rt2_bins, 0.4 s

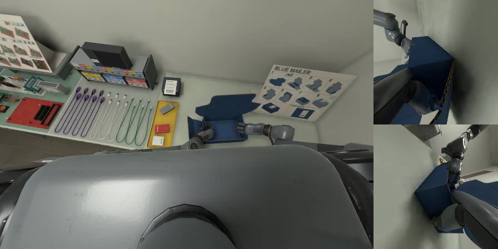R 354 -371 822, 54 9 -84, 1 99 11, 5, tips 18 50 121, 26 70 124, 6 72 124, -15 74 122. L 369 -129 835, 84 0 -54, -1 100 -2, 0, tips 12 -40 121, 24 -53 125, 6 -53 123, -13 -52 122. Base. Head -3 69. Camera 103 0 1568, 36 -2 -93, -5 -100 0

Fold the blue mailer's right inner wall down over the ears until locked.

0 128 128 128 128 128 128 255 128 128 128 128 128 128 128 128 128 128 128 128 128 128 128 128 128 128 248 124 143 133 129 116 132 128 122 129 128 123 129 128 128 128 128 128
